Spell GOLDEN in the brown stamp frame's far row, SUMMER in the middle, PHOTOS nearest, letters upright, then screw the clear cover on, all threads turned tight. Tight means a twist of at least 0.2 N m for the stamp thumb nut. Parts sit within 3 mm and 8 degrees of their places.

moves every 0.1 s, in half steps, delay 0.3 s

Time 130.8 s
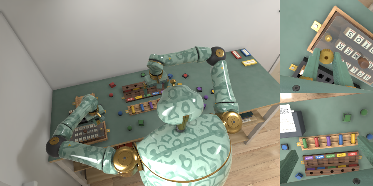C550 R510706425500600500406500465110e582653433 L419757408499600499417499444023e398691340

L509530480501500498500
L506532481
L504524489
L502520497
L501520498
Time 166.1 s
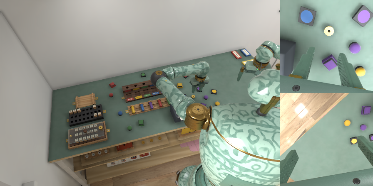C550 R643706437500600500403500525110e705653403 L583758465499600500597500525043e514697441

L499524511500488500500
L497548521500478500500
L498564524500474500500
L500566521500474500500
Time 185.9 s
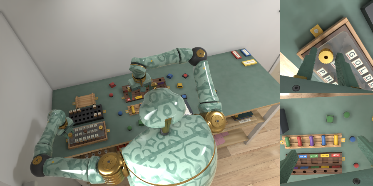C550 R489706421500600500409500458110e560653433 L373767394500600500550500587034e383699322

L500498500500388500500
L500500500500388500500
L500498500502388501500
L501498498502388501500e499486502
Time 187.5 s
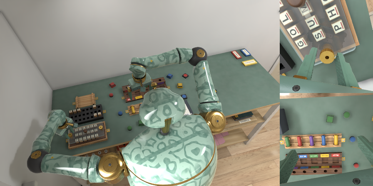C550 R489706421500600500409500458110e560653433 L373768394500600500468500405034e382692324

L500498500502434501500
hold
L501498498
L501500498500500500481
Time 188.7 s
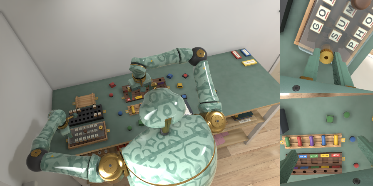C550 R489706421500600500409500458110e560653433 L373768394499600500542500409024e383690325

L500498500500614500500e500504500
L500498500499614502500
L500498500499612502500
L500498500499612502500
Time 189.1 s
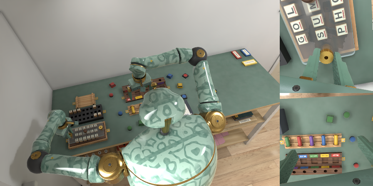C550 R489706421500600500409500458110e560653433 L373768394500600501465500406024e382692324

L500498500499612502500
L500498500500612500500
L502500501500612500500
L502498501499612502500e500502500
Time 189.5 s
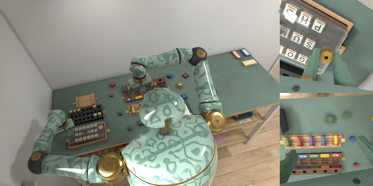C550 R489706421500600500409500458110e560652433 L373768394500600500411500454024e382694323

L503500499499614502500
L503500499500614500500
L503500499500612500500
L503500499500612500500
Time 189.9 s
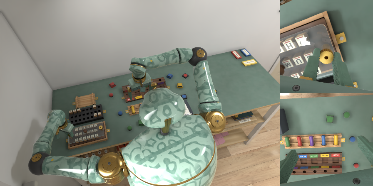C550 R489706421500600500409500458110e560653433 L373768394500600500410500544024e382696323

L503500499500612500500
L503500499500614500500e501502498
L503500499500614500500
L503500499500612500500
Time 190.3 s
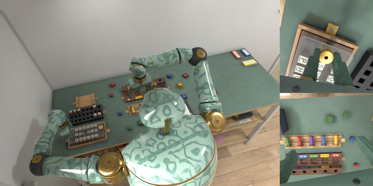C550 R489706421500600500409500458110e560653433 L373768394500600500463500593024e382698323

L501500498500612500500
L501500498499612502500
L501500498499612502500
L501500498499612502500
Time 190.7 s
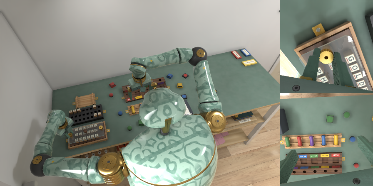C550 R489706421500600500409500458110e560652433 L373768394500600500553500585023e383699323

L501500498499612502500e500502500
L501500498500606500500
L499500497500566500500
L499500497500524500500
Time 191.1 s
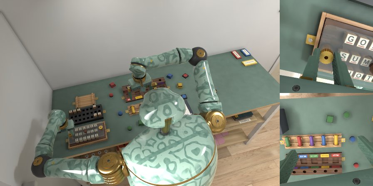C550 R489706421500600500409500458110e560652433 L373768394500600500598500518024e383701322

hold
hold
L499500497500498500511
hold
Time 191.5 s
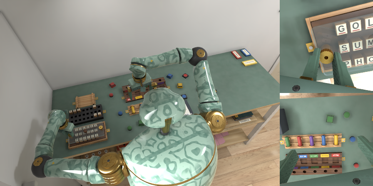C550 R490706421500600500409500458110e560652433 L373768394500600501597500477023e383702322

L501498498
hold
L502498501500492500500
L500500500500454500500
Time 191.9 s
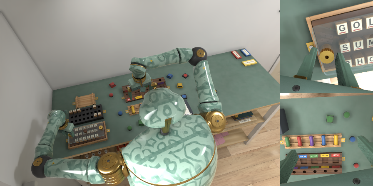C550 R489706421500600500409500458110e560652433 L373768394500600501598500478034e383702322

L500500500500412500500
L500498500500392500500
L503498499500388500500
L501498498500388500500e499488502
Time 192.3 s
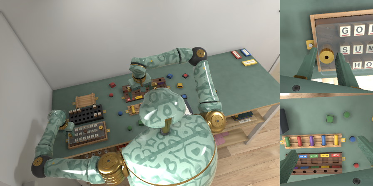C550 R489706421500600500409500458110e560652433 L373768394500600500600500501034e383701322

L500498500500388500500
L500498500500388500500
L503500499500388500500
L501498498500388500500
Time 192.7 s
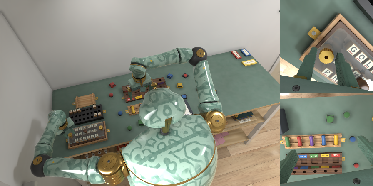C550 R489706421500600500409500458110e560652433 L373768394500600500567500574034e383700322

L500498500500388500500e499488502
L500498500500388500500
L500500500500388500500
L501500498500386500500
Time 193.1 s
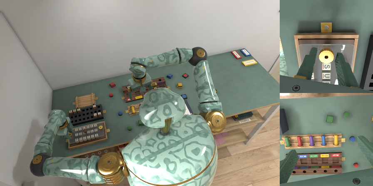C550 R489706421500600500409500458110e560652433 L373768394500600500490500599034e383699323

L501498498502388501500
L502498501502388501500e500486500
L500500500501388498500
L500498500501386498500
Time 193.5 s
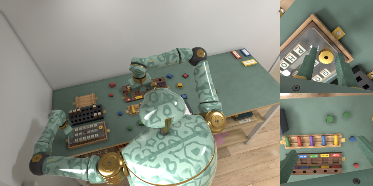C550 R489706421500600500409500458110e560653433 L373768394500600500426500567034e382697323

L501498498500386500500
L503498499500388500500
L501500498500388500500
L500500500501388498500e501484503
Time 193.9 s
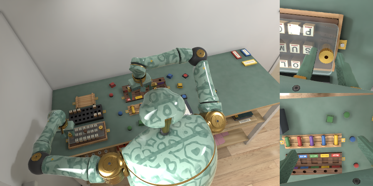C550 R489706421500600500409500458110e560652433 L373768394500600500402500479034e382695323

L500498500501388498500
L500498500500388500500
L501498498500388500500
L501498498500388500500
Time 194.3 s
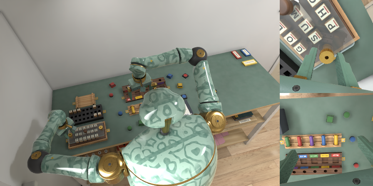C550 R489706421500600500409500458110e560652433 L373768394500600500441500419034e382693324

L501500498500394500500
L500500500500434500500
L502498501502476501500
hold
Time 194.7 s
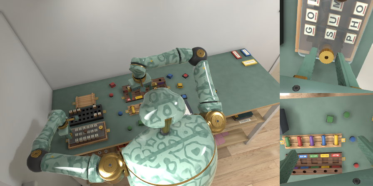C550 R489706421500600500409500458110e560652433 L373768394500600500530500405034e383691325

L501498498500500500481
hold
L500500500
hold
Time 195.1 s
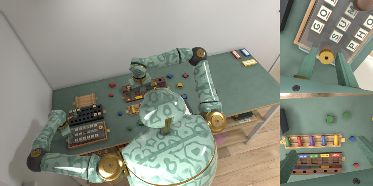C550 R489706421500600500409500458110e560652433 L373768394499600500548501412034e383691325

hold
hold
L501498498500508500500
L501498498500548500500
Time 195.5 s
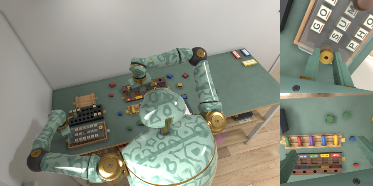C550 R489706421500600500409500458110e560652433 L373768394500600500548500412024e383691325

L501498498500588500500e499504502
L500498500500608500490
L500498500500612500500
L500498500500612500500
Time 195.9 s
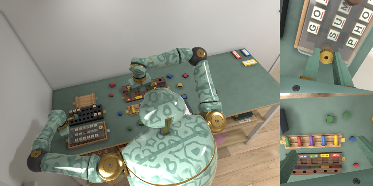C550 R489706421500600500409500458110e560652433 L373768394500600500526500403023e383691325

L501498498500612500500
L501498498499612502500
L501498498499612502500e500502500
L500498500499612502500
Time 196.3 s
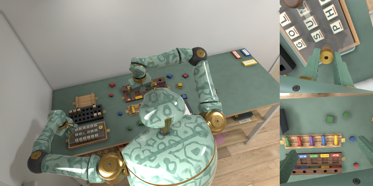C550 R489706421500600500409500458110e560653433 L373768394500600500447500415023e382693324

L500498500499614502500
L500498500499614502500
L501498498499612502500
L501498498500612500500
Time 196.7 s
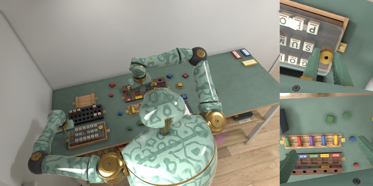C550 R489706421500600500409500458110e560652433 L373768394500600500402500483023e382694324

L501498498500614500500
L500498500500612500500e500502500
L502498501500612500500
L503498499500612500500
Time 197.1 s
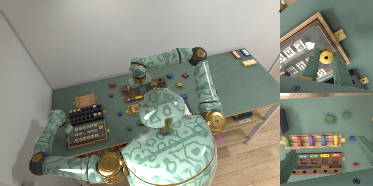C550 R489706421500600500409500458110e560652433 L373768394500600500415500553023e382697323

L501498498500612500500
L501498498500612500500
L501498498500612500500
L501498498500612500500e501502498
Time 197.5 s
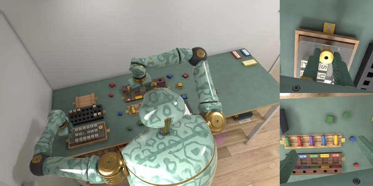C550 R489706421500600500409500458110e560653433 L373768394500600500493500600023e382698323

L501498498500614500500
L501498498500612500500
L500498500500612500500
L500498500500612500500
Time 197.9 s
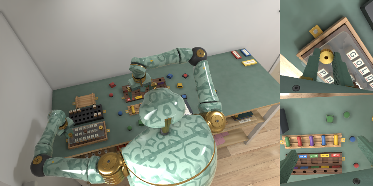C550 R489706421500600500409500458110e560652433 L373768394500600500569500572023e383700322

L501498498500606500500
L501498498502568501500
hold
hold
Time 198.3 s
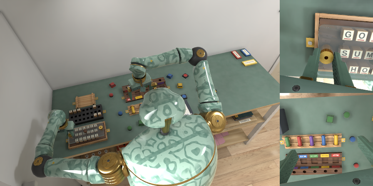C550 R489706421500600500409500458110e560652433 L373768394500600500600500498023e383702322

hold
L500498500499500502511
hold
hold
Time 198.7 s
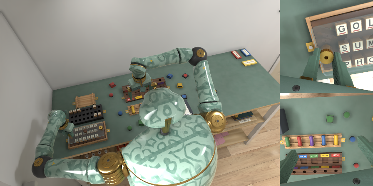C550 R489706421500600500409500458110e560652433 L373768394500600500598500478023e383703322

L501500498
L501500498501474498500e498490499
L501500498501430498500
L500498500502400501500
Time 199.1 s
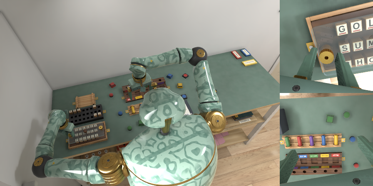C550 R489706421500600500409500458110e560652433 L373768394499600500598501478034e383703322

L500498500500390500500
L500498500500388500500
L500498500500388500500
L503498499500386500500e499488502
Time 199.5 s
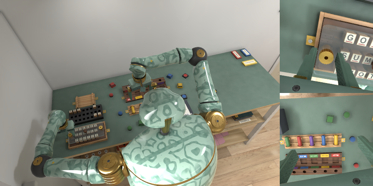C550 R489706421500600500409500458110e560653433 L373768394500600500595500531034e383701322

L503498499500386500500
L500498500500388500500
L500500500500388500500
L500500500500388500500
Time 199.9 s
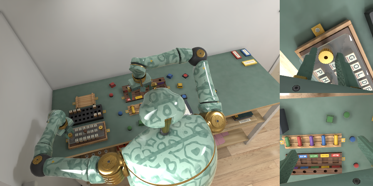C550 R489706421500600500409500458110e560652433 L373768394500600500540500592034e383699323

L503498499500388500500
L501498498500388500500e500486500
L501500498500386500500
L500498500500386500500
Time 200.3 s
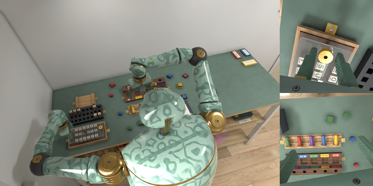C550 R489706421500600500409500458110e560652433 L373768394500600500469500595034e383698323

L500498500500388500500
L500498500502388501500
L501500498502388501500e499488502
L501498498501388498500
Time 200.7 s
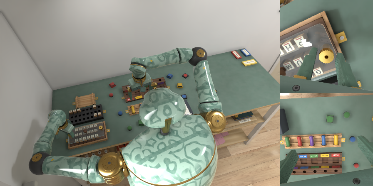C550 R489706421500600500409500458110e560652433 L373768394500600500405500530034e383696323

L502498501501388498500
L500498500500388500500
L501500498500388500500
L501500498500388500500e501488503
